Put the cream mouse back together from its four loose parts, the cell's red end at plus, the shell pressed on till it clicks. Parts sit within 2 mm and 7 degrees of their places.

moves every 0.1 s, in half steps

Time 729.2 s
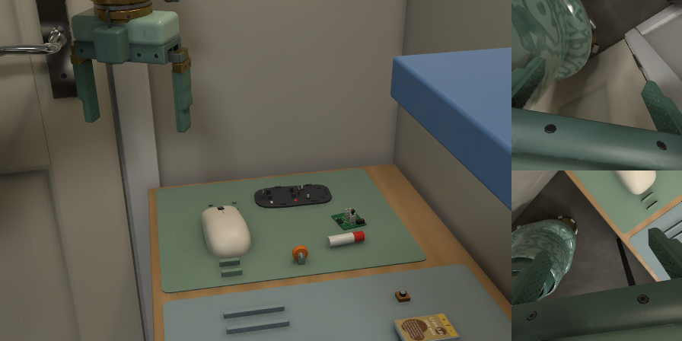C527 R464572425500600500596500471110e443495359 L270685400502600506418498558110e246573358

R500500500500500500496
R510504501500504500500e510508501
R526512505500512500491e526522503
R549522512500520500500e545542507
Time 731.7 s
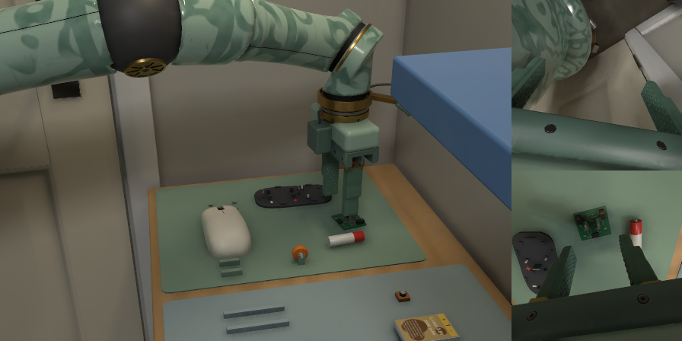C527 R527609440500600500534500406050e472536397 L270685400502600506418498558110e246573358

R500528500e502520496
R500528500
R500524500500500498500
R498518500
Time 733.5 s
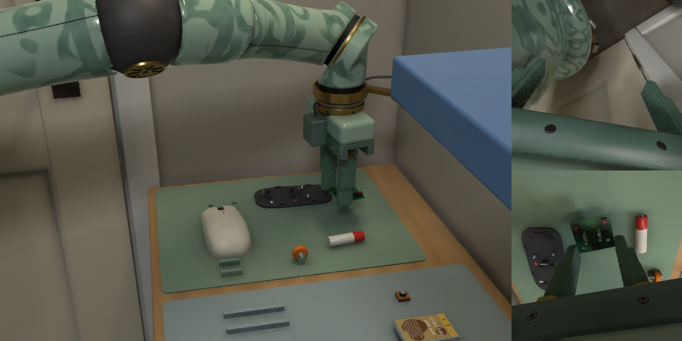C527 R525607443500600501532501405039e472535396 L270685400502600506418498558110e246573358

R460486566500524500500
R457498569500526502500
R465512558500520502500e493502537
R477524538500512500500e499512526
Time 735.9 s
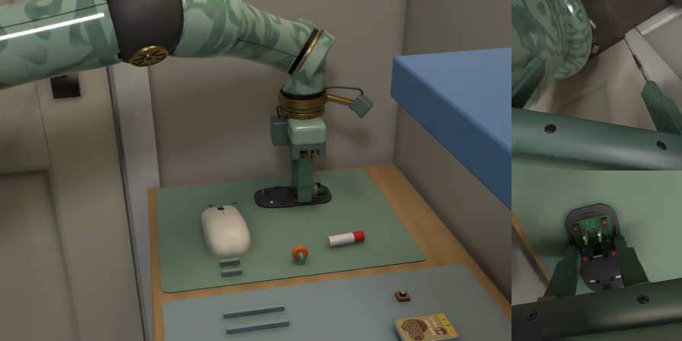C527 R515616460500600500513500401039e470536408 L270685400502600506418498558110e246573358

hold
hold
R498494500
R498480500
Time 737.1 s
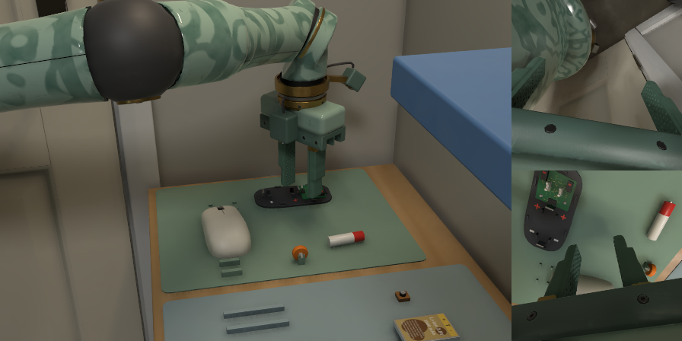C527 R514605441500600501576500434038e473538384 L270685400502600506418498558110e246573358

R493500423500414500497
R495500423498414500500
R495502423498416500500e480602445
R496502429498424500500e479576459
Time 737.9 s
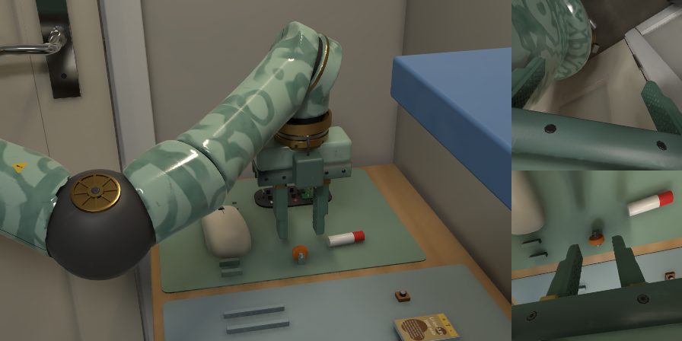C527 R512607418500600501598499518035e467569363 L270685400502600506418498558110e246573358

R498504498498500500497
R500500498
hold
hold
hold
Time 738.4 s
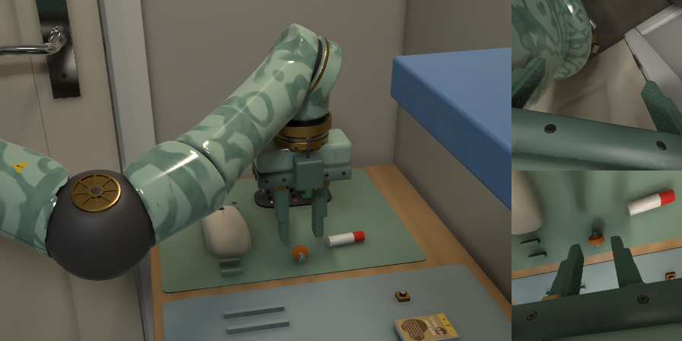C527 R512608417500600500598500518032e467569363 L270685400502600506418498558110e246573358

R498514498500500502500
R498528496
R498532498
R500526500
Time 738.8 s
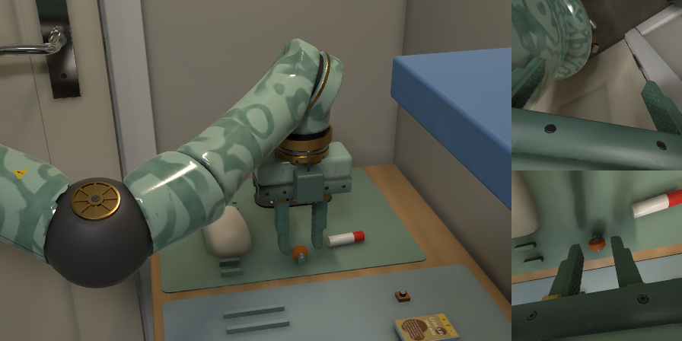C527 R512613417499600500598501518032e466571363 L270685400502600506418498558110e246573358

R500514500
R500504500
hold
R498500500500500500485
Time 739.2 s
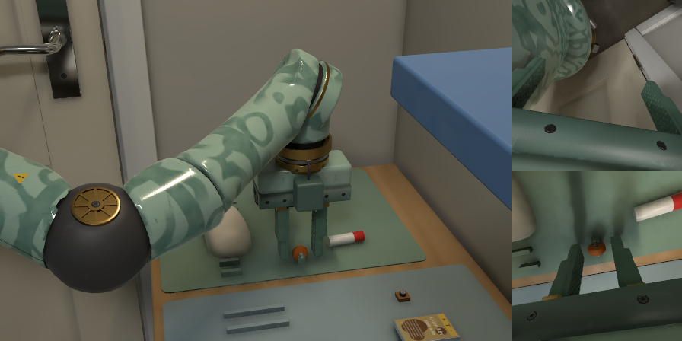C527 R512615417500600500598500518032e466572363 L270685400502600506418498558110e246573358

hold
hold
hold
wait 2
R500482498
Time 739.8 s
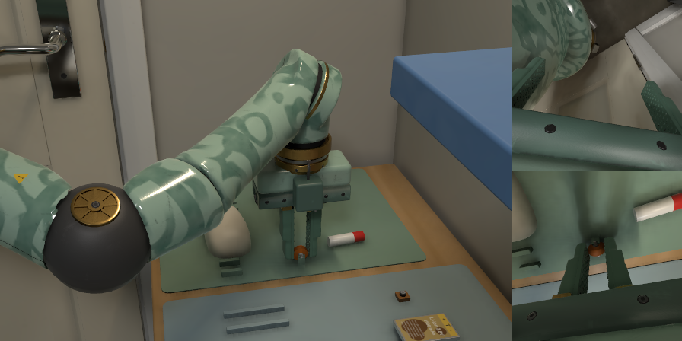C527 R512615417500600500598501518019e466572363 L270685400502600506418498558110e246573358

R500462500
R501448512
R505450529
R509468559500502500500
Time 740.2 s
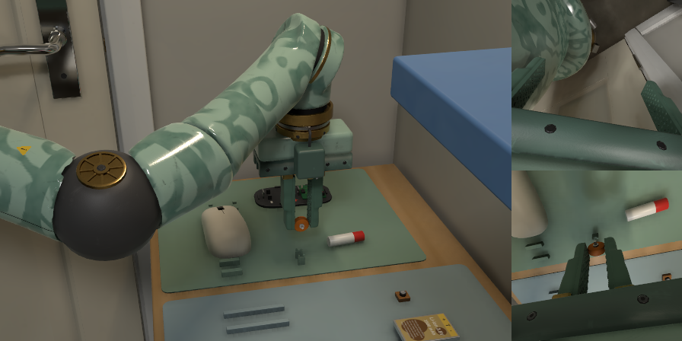C527 R513605422500600500598500518019e468565365 L270685400502600506418498558110e246573358

R512484584
R517492593500504500500e524342583
R523494595500506500500e507356612
R522498601502504498500e499420629
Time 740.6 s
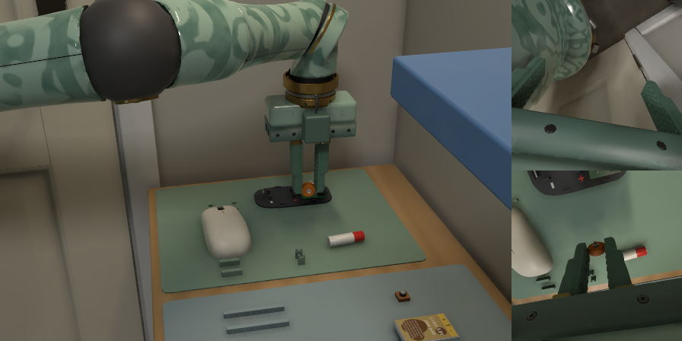C527 R516603441499600499599501515019e473537383 L270685400502600506419498558110e246573358

R519502607502502498500
R515510590502502498500
R510518570
R505524539502502500500
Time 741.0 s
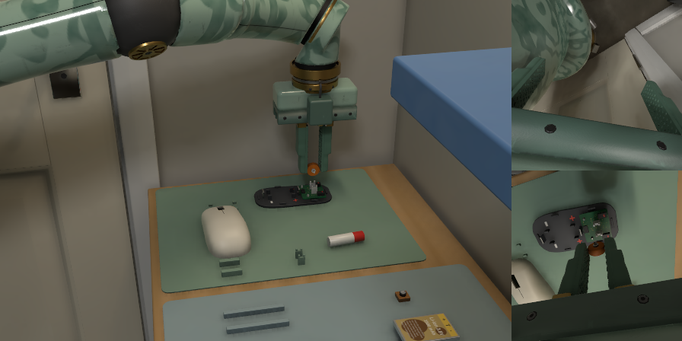C527 R519606459499600499599501513019e470534407 L270685400502600506418498558110e246573358

R504526517
R502518504
hold
hold
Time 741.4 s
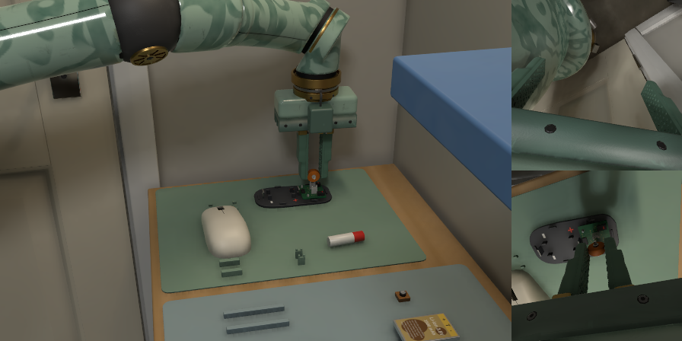C527 R519609460499600500599501513019e470537411 L270685400502600506418498558110e246573358

hold
R500504500
R500510500500498498500
R500514500
R500514498
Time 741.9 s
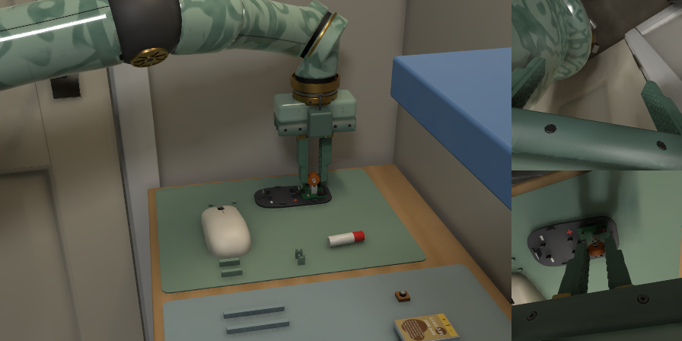C527 R519611460500600500599500514019e470538411 L270685400502600506418498558110e246573358

R500512500
R500510500
R500506500
hold
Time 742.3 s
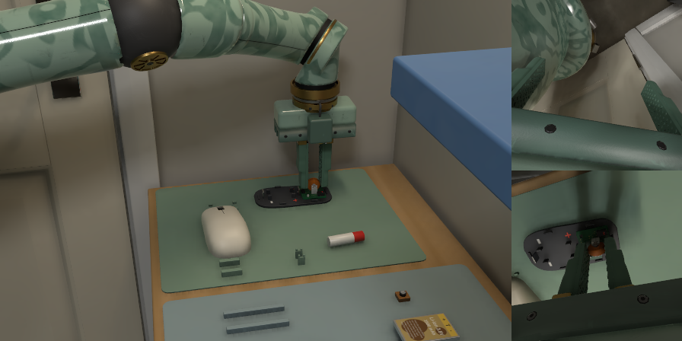C527 R519613460500600500599500514019e470539411 L270685400502600506418498558110e246573358

hold
R500500500500500500505
R500498498
hold
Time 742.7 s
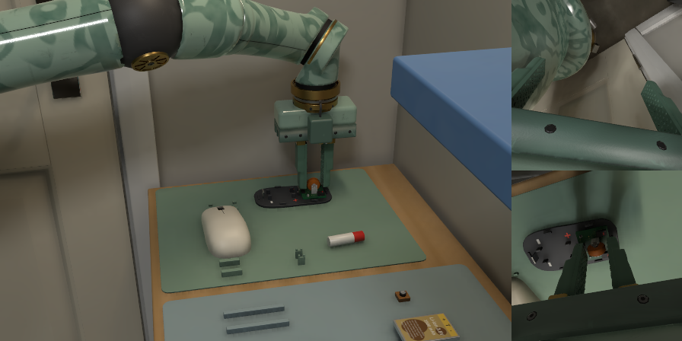C527 R519613460500600500599500514024e470539411 L270685400502600506418498558110e246573358

R498494498
R500482498
R500468496500504500500
R504464482500522500500
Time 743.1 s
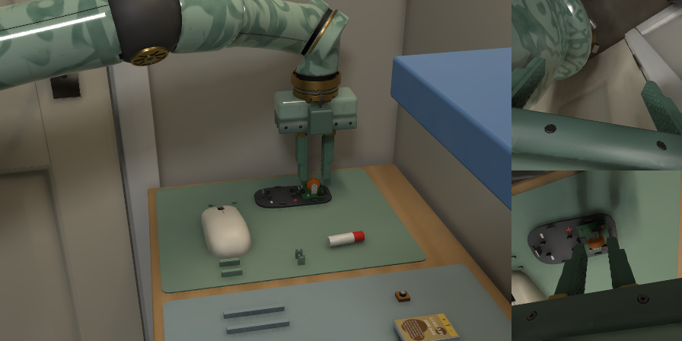C527 R520609460500600500599500511024e470537410 L270685400502600506418498558110e246573358

R508468467500542500500
R514482449500564500500
R516494435500580502500
R517500429500586502500
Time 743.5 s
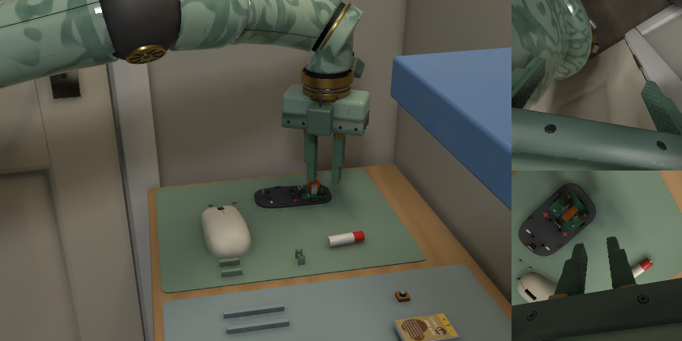C527 R523605448500600500592500461024e471533401 L270685400502600506418498558110e246573358

R517500429500588500503
R519500428500590500500
R518500432500586500500
R516504437498580500500
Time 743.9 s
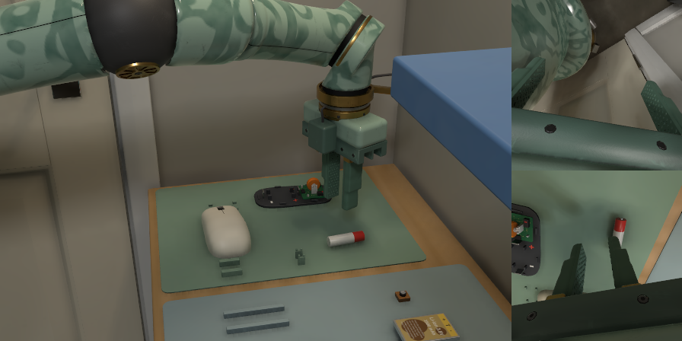C527 R527606433500600501550501413027e472533389 L270685400502600506418498558110e246573358

R510508451498566502500
R506514468500540500500
R504520486500514500500
R500514496
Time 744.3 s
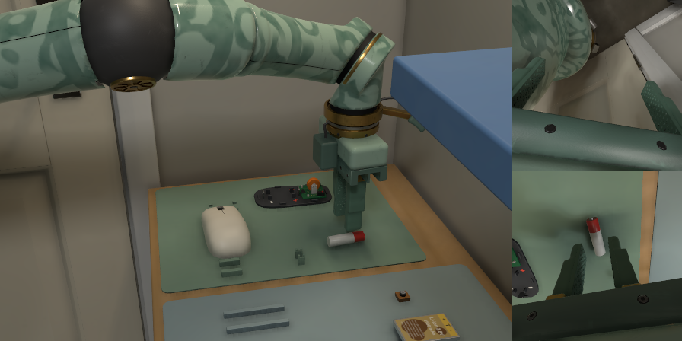C527 R528609427500600501527501404027e472535385 L270685400502600506418498558110e246573358

hold
hold
hold
R500514500
R500528500
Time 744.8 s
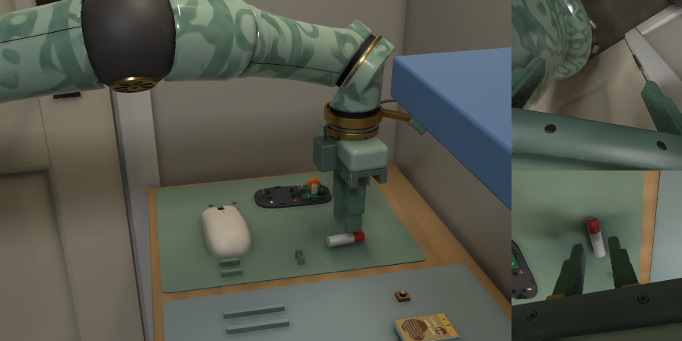C527 R528610427500600500527500404027e472535385 L270685400502600506418498558110e246573358

R500532500
R500526500
R500516500
hold
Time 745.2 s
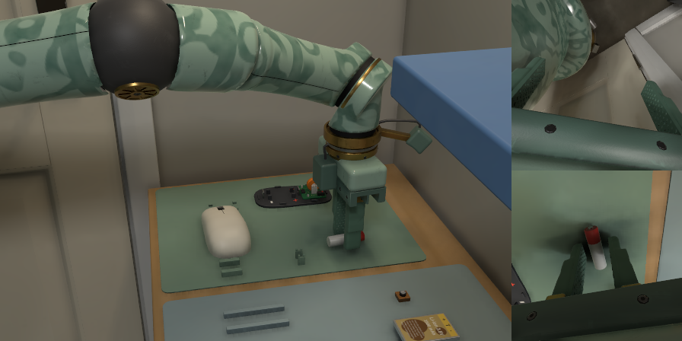C527 R528616427500600500527500404027e473537387 L270685400502600506418498558110e246573358

hold
R500498500500500498473
hold
R498498500500500500500
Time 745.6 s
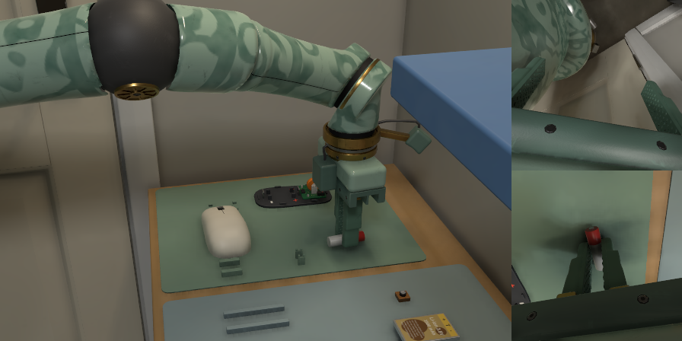C527 R528616427501600500527500404013e473537387 L270685400502600506418498558110e246573358

hold
hold
hold
R500484500
R500466500
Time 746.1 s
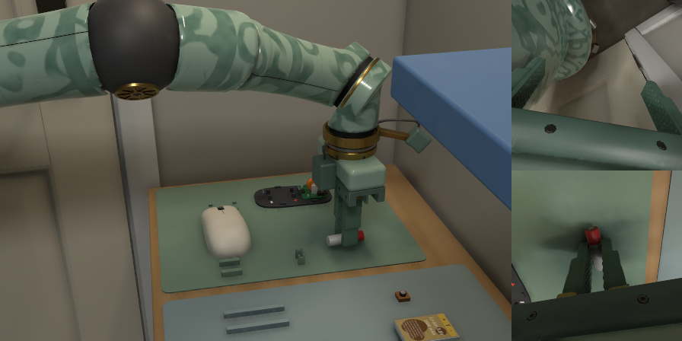C527 R528615427500600500527500404013e473537386 L270685400502600506418498558110e246573358

R495452505
R488450517500502500500
R473462539500506500500
R456478561500508500500
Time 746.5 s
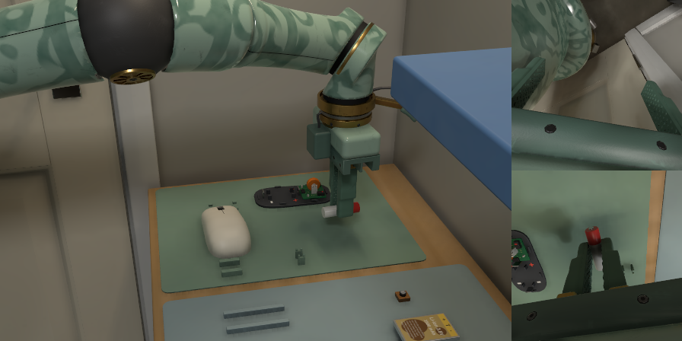C527 R527606430501600501526500403013e472532386 L270685400502600506418498558110e246573358

R447490574500510500500
R446496580500510502500
R446500580500510502500
R447502576500510500500e493488545
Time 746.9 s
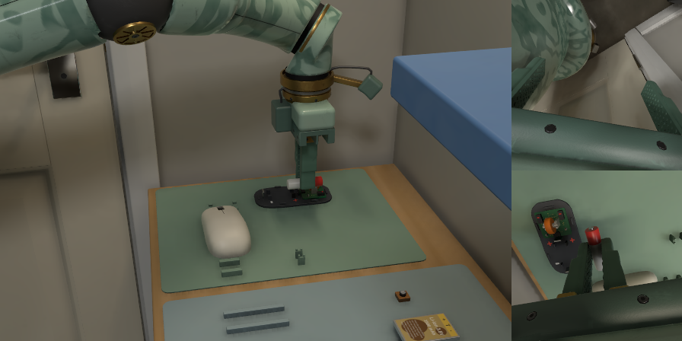C527 R516605446500600500519499402013e470526396 L270685400502600506418498558110e246573358

R456510561502508500500
R471522543502506500500
R485528522
R495524507
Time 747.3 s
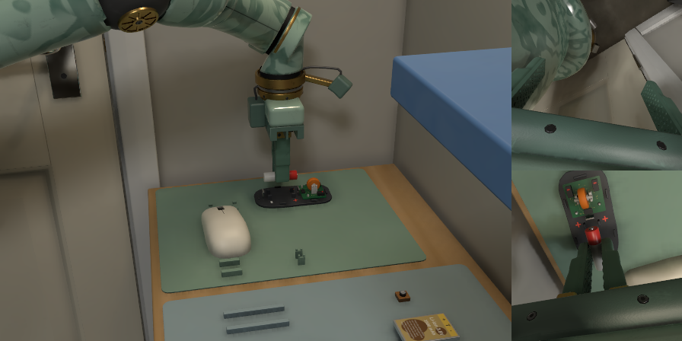C527 R507609458500600500513500401013e469527403 L270685400502600506418498558110e246573358

R500514500
hold
hold
hold
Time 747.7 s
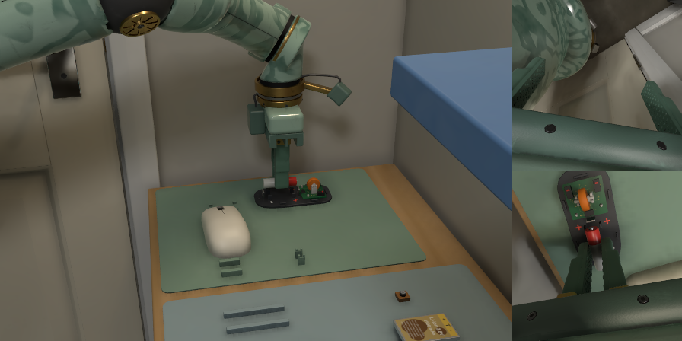C527 R507611458500600500514500401013e469527403 L270685400502600506418498558110e246573358

R500504500
R500510500
R500514500
R500514500
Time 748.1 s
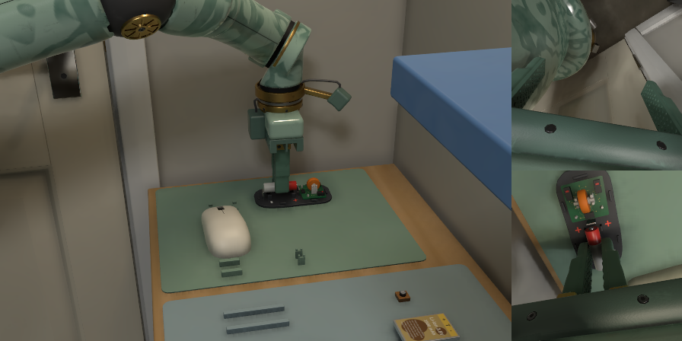C527 R507614459500600500514500401013e469528404 L270685400502600506418498558110e246573358

R500512500
R500510500
hold
hold
hold
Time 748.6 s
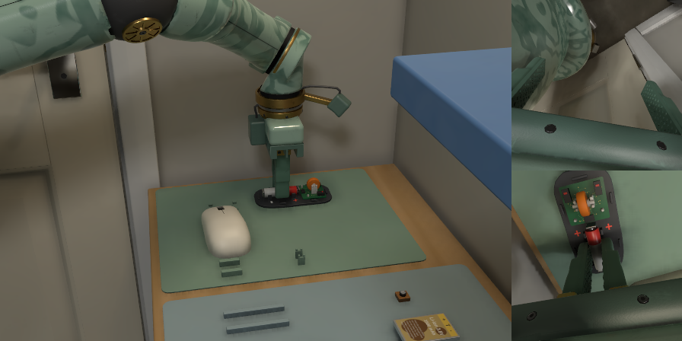C527 R507615459500600500514500401013e470529405 L270685400502600506418498558110e246573358

R500500500500500500510
R500498500500500500508
hold
R498496500
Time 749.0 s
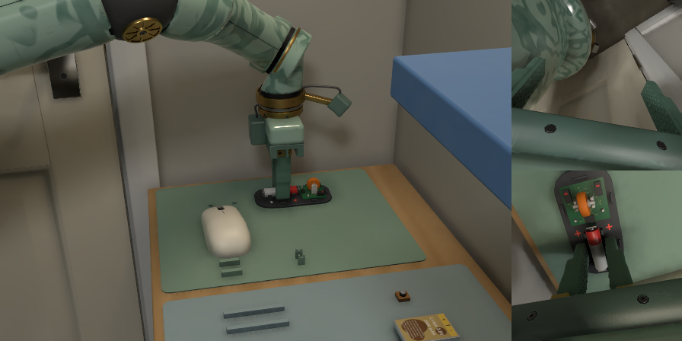C527 R507615459500600500514500401021e470529405 L270685400502600506418498558110e246573358

R498484498
R500472498500500500519
R500462500
R500460500500500500529
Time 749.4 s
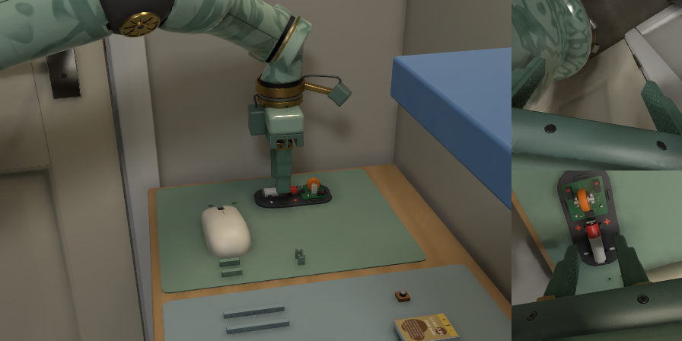C527 R507610459500600500514500401040e469527403 L270685400502600506418498558110e246573358

R500460500
R500464500500500500509
R500472500
R498482500
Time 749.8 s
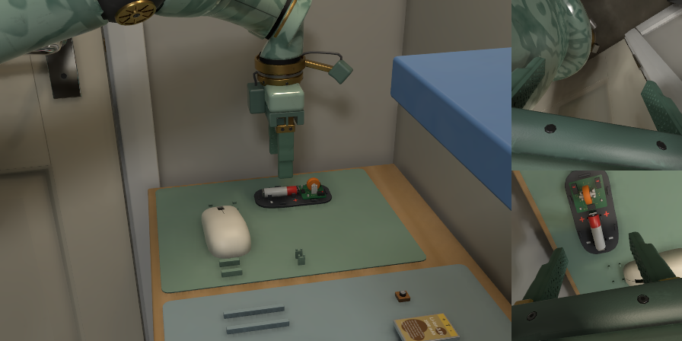C527 R507603459500600500514500401070e469524402 L270685400502600506418498558110e246573358

R500490500
hold
hold
hold
